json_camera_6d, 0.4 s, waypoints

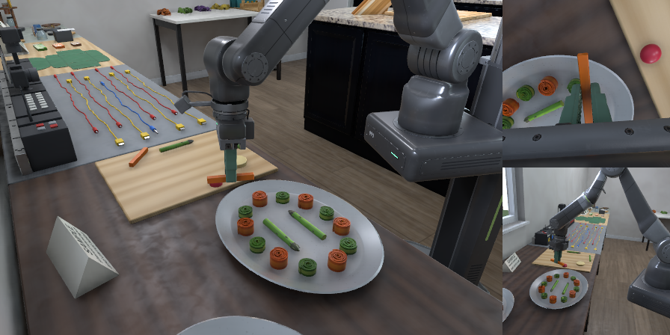R -42 13 734, -1 91 41, -15 -41 90, 12. Camera 461, -2 -87 -49
{"arm": {"position": [-0.042, 0.013, 0.734], "rotation": [-0.989, 0.051, -0.142, -0.150, -0.407, 0.901], "gripper": 0.012}}

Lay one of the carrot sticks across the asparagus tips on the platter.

{"arm": {"position": [0.045, 0.047, 0.702], "rotation": [-0.887, 0.207, -0.413, -0.461, -0.354, 0.814], "gripper": 0.010}}
